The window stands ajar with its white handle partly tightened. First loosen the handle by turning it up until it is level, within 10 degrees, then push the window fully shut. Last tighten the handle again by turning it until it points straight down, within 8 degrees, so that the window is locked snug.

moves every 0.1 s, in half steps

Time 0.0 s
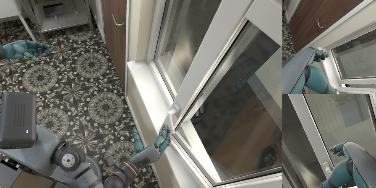C562 R521683310515533593592462499096t515488623i521606624m504606625r487607622l472604602e488741243 L411683391596522482492459409096t515512623i521394624m504394625r487393622l472396602e328718389

R496498499 L496500499
Rm500498500
R498500498i498500500m500481499r500489501l500498501
Ri496500500m500456485r500458494l502476507
Ri495500500m502446462r502437467l506446496
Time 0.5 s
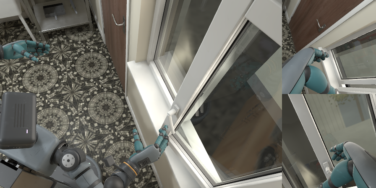C562 R521683310515533593592462499085t515488623i518605624m504571616r487575619l473588608e488741243 L410683391596522482492459409096t515512623i521394624m504394625r487393622l472396602e327718389

Rm502461457r503451448l507440468
Ri498500500m502484470r502479458l505463455
Rl501490466
Rm500499494
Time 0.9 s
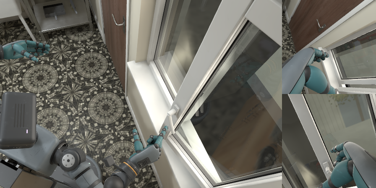C562 R521683310515533593592462499072t515488623i515605624m506544578r490539571l478538564e488741243 L410683391596522482492459409096t515512623i521394624m504394625r487393622l472396602e327718389

Rm500500496r500500498l500502495
R496502499m500500497r500500498l500501497 L498502498
R496510499r500500498l501500498e500510500 L498510498e500512500
R498520498r500500498e502522502 L496522499e500524500
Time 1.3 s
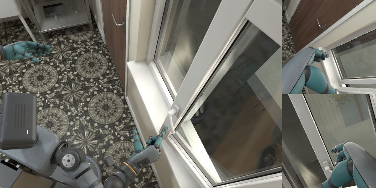C562 R521684310515533593592462499072t515488623i515606624m506544574r490539568l478539560e488742242 L411684391596522481492459409096t515512623i521394624m504394625r487393622l472396602e327719389

R498530498r500500498e502532502 L496532499e502534500
R498540498e500542500 L498540498e502542500
R495548497r500501499e498550498 L498548498e498548500
R495552497e493552497 L497552496e494550499
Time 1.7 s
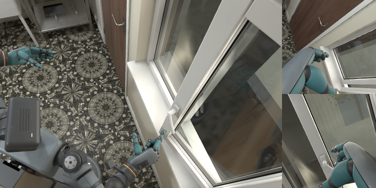C562 R521695310515533593592462499072t515488623i515606624m506544574r490540567l479539560e488751242 L411694391596522482492459409096t515512623i521394624m504394625r487393622l472396602e327728389

R496550499e493550497 L495550497e494548499
R498540498e498542498 L496542499e498542500
R498536500e502536500 L498536500e502538500
R498540500e500540500 L498542500e502542500
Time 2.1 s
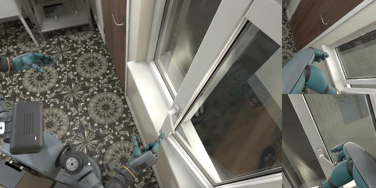C562 R521704310515533593592462499072t515488623i515606624m506544574r490540566l479539560e487760242 L411704391596522482492459409096t515512623i521394624m504394625r487393622l472396602e326737389

R498544498e500544500 L498544498e500544500
R495542497e500544500 L495542497e500544500
R495540497e502544502 L495540497e502542500
R498544498e500544502 L498544498e500544500
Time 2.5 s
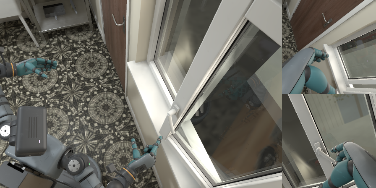C562 R521714310515533593593462499072t515488623i515606624m506544574r490540567l479539560e487770242 L410713391596522482492459409096t515512623i521394624m504394625r487393622l472396602e327747389

R498540500e500542502 L498542498e502540500
R496536499e502538502 L498538498e502540502
R496538499e500540500 L498538498e500540500
R498540498e500540500 L498540498e500540500
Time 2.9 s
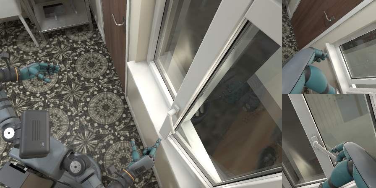C562 R521722310515533593592462499072t515488623i515606624m506544574r490540566l479539560e487779242 L411721391596522481492459409096t515512623i521394624m504394625r487393622l472396602e327756389

R498540498e500540500 L496540499e500542500
R498540498e500542500 L496540499e502542500
R498536498e505538503 L498538498e504540501
R498528498e509532507 L498530498e507534503
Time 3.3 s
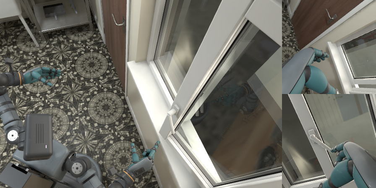C562 R521732310515533593592462499072t515488623i515606624m506544574r490540567l479539560e487788242 L411731391596522481492459409096t515512623i521394624m504394625r487393622l472396602e327765389

R498516498e507520503 L498518498e504522501
R496506499
R496502499
L496500499
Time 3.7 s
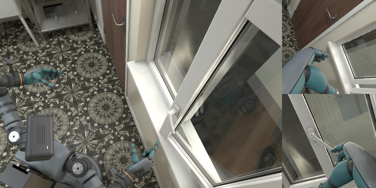C562 R521733310515533593593462499072t515488623i515606624m506544574r490540567l479539560e488790243 L411732391596522481492459409096t515512623i521394624m504394625r487393622l472396602e328767389

hold
hold
R495498497503508495500t500503501i500498501
R495498493505518491500t500508502i500492502
R499498494507530489500t500511501i500488501
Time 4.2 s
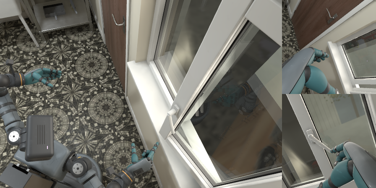C562 R521733309522531593591459492066t515491624i515601625m506544574r490540567l479539560e487791242 L410732391596522481492459409096t515512623i521394624m504394625r487393622l472396602e328768389

R504500497508538487500t500512500i500489500
R512500502512544482500t500510500i500493499
R524500511513548480500t500511500i500492500e502490500
R537500519511550480500t500512500i500488500e525474519
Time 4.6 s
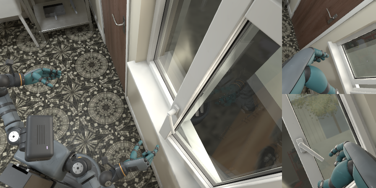C562 R526733309554520582578451461045t515506625i515588626m506544574r490540567l479539560e484790240 L410732391596522482492459409096t515512623i521394624m504394625r487393622l472396602e328768389

R548498527511546480500t500511500i500489500e536466529
R557494532508528487500m500500499r500500499l500500499
R561494530t500499500i500499500m501500500
R552496523t500498500i500499500m500500501
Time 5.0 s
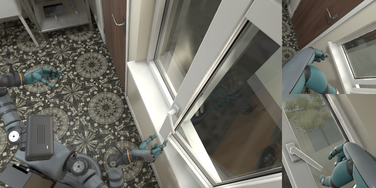C562 R539732316571510569563447443030t515515625i515578626m506544574r490540566l479539559e492784246 L410733391596522482492459409096t515512623i521394624m504394625r487393622l472396602e328768389

R535498517t501509498i501488498m500500499r500500499
R515498508t500501500i500499500m499500500r500500501l500500501
R502498502t499500500r500500501
R498498498m500500501
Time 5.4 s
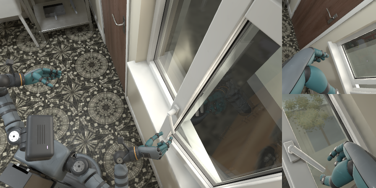C562 R544731318572510569563447443025t516518624i516573625m506544574r490540566l479539559e494784248 L410733391596522482492459409096t515512623i521394624m504394625r487393622l472396602e327768389

hold
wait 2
R495498497
R493498497
hold
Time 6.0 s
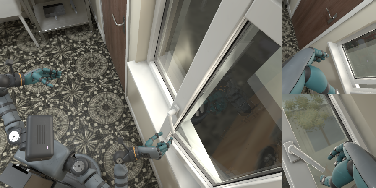C562 R544731318572510569563447443029t515516624i516577626m506544575r490540566l479539560e494784248 L410733391596522482492459409096t515512623i521394624m504394625r487393622l472396602e327768389

hold
hold
R514500512t500507500i499494500
R528500528t500512500i499489500
R535502535t500513500i500487500
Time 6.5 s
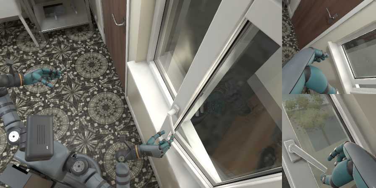C562 R547731321571510569563447443020t515522624i515571626m506544574r490540566l479539560e496783250 L410732391596522482492459409096t515512623i521394624m504394625r487393622l472396602e327768389

R533502532t500511500i501487500
R523500523t500504500i500493500
R514500516t500503500i500498499
R508500511t501501500i501496499
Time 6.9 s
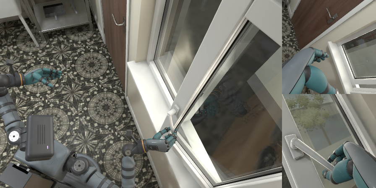C562 R553732327571510569563447443006t515531625i515560626m506544575r490540566l479539560e500782255 L411733391596522481492459409096t515512623i521394624m504394625r487393622l472396602e327768389

R505500507t501506498i501492498m500500498r500500498l500500499
Rt500502500i500499500m500500499r500500499
Rt500504499i500498499
Rt500508498i501494498m500500498r500501498l501501498
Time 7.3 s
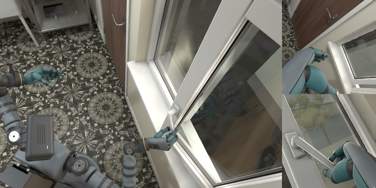C562 R555732328571510569563447443000t515535624i516556625m506544574r490540565l478539559e500782256 L410733391596522482492459409096t515512623i521394624m504394625r487393622l472396602e327768389

Rt501511497i502490497m500500497r500500497l501501497
R497498496500502498500t501507498i501493498r500500498l501500498
R501492490497500496500t500502499i500497499
R507486479495500495500t499497501i499504501m500500502r500500502l500500502
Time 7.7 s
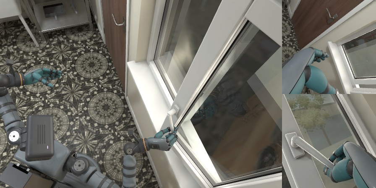C562 R555732328572510569562445444000t516539623i517552624m506544571r490540563l479539557e500782255 L410733391596522482492459409096t515512623i521394624m504394625r487393622l472396602e327768389

R511478466493502493500t500494501i499508501m500499503l500500502
R516470455491502491500t500497501i499509502m500500502r500500502
R518464453484502488500t500505499m500500502r500500502l500500502
R517460451479502483500t500514498m500500501r500500501l500500501
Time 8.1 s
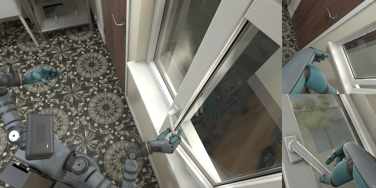C562 R557728325571512569560438449021t515515626i516560625m506544573r490540565l479539559e498782252 L410733391596522482492459409096t515512623i521394624m504394625r487393622l472396602e327767389

R517454451477504479500t500525497
R519448449475504477500t500536496
R517444449474504475500t500546494
R512440454474504475500t502551492
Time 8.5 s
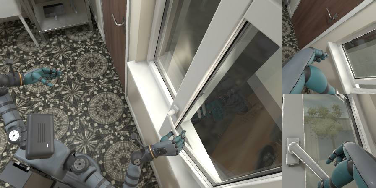C562 R560721320574516566548419466034t514503626i516561626m506544574r490540566l479539559e496781250 L410733391596522481492459409096t515512623i521394624m504394625r487393622l472396602e327767389

R505438463475502477500t503555489
R500436470475502477500t504554487
R495438478475502477500
R492442485477500477500e515486522
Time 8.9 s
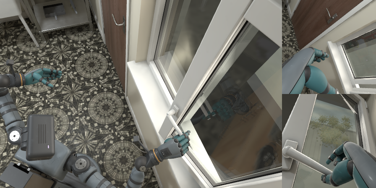C562 R562713317577519561535408484016t512522626i516561626m506544574r490540566l479539559e497777251 L411732390596522481492459409096t515512623i521394624m504394625r487393622l472396602e327767389

R488446488483498480500 L494500501
R484454490488498484500t506538488 L494500501
R482464490t506537488
Rt507536489
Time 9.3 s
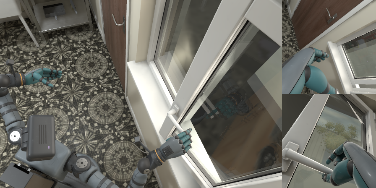C562 R562708317578519560527404495014t511524625i516561626m506544574r490540566l479539559e498776254 L411732391596522482492459409096t515512623i521394624m504394625r487393622l472396602e327768389

hold
Rt508536489
R484482490
R487486492500502498500t509536489
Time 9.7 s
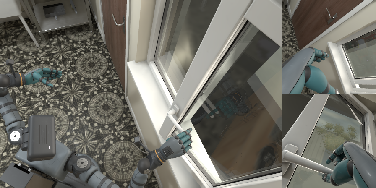C562 R562707317578517560526403494014t510523625i516561626m506544574r490540566l479539559e498776254 L411732391596522482492459409096t515512623i521394624m504394625r487393622l472396602e327768389

R494494501
R503506510500504500500t509536489
R513520518500506502500t509535489
R522526527499508504500
